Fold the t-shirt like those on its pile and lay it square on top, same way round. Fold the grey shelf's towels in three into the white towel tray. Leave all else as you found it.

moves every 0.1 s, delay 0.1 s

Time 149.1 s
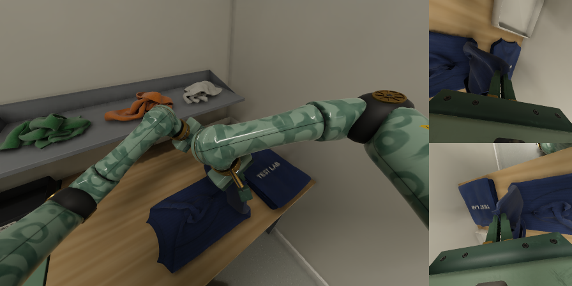C540 R523595319537589526427546449004e574533308 L495595361555574538561433542004e419584293 E500540

R520499510500502500500 L523499512501502500500 B487511512
R519499510500502499500 L522499512501502500500 B487511511
R518500509500503499500 L522499512500502500500 B487511511
R518500509 L522499511500502500500 B487511511
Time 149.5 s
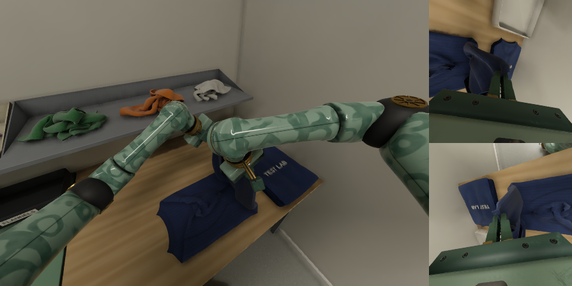C540 R531595323538589525425546451004e582535307 L504595366556574536563433540004e428581297 E500540

R518500509501502500500 L521499511501502499500 B488510510
R518499509501502500500 L520499510501502500500 B488510510
R518499508500502500500e515507495 L520499510500502500500 B489509510
R516499507500502500500 L519499509 B489509509
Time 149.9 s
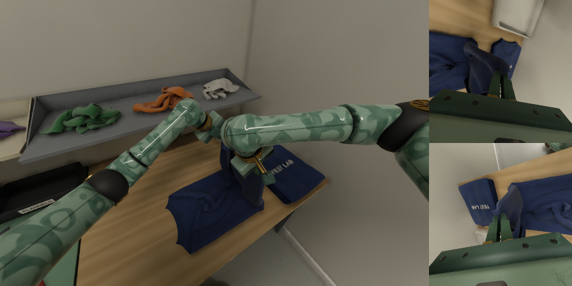C540 R539595327539589524424546454004e589536305 L513595371557574534564433538004e437577300 E500540

R515500507500502500500 L518499508501501499500 B490509509
R514500507 L516499507501501500500 B490508508
R512499506500502500500 L514499507500502500500 B491507508
R512499504 L515499506 B492507507
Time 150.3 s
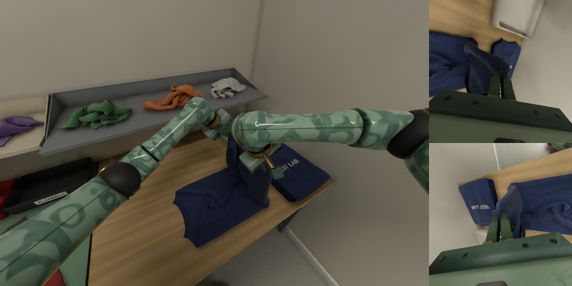C540 R546595331540589523423546456004e594539303 L521595375558574533565433537004e446573302 E500540

R512500504 L514499506501501500500 B493506506
R509500504500501500500 L511499505 B494505505
R508499503 L509499504500501500500 B495505505
R507499503 L508499503 B495504504
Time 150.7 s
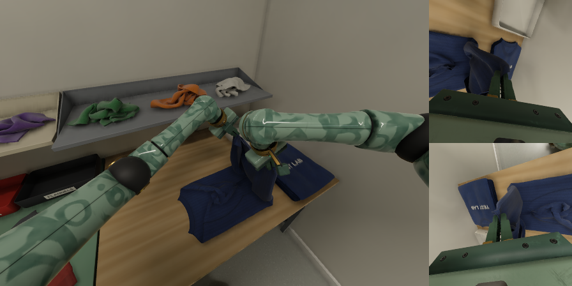C540 R550595333540589522422545457004e597540301 L526595378559574532565433535004e452569303 E500540

R505500502 L506500502 B496503503
R504500501500501499500 L505499501 B497502502
R503499500 L503499501 B499501502
R501499500
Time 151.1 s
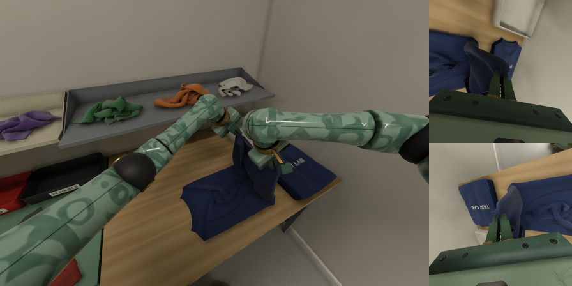C540 R552595334540589521422546458004e599540300 L529595379559574532566433535004e455567303 E500540

hold
R500500500
hold
hold
